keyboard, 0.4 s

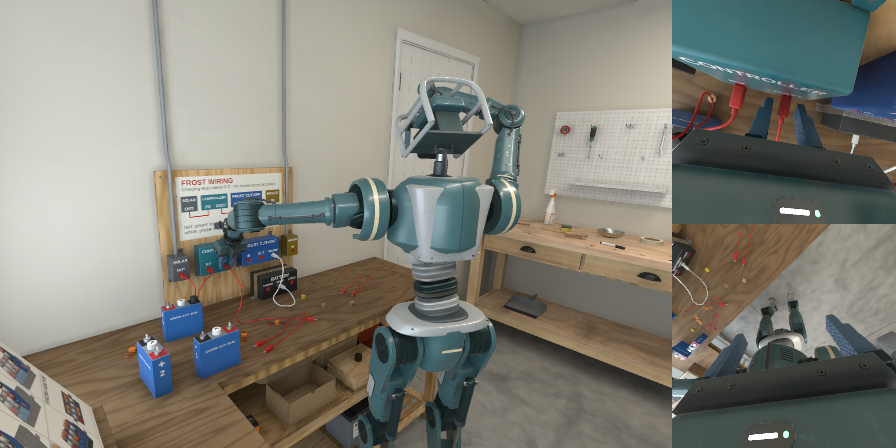R 324 16 1363, 0 100 0, 97 0 26, 110. L -408 469 1294, -32 88 36, 73 -1 68, 31. Base. Camera 654, 1 22 97, 100 -3 0

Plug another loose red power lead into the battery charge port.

L> d10 r12 s11 k1 q2 l1 z4
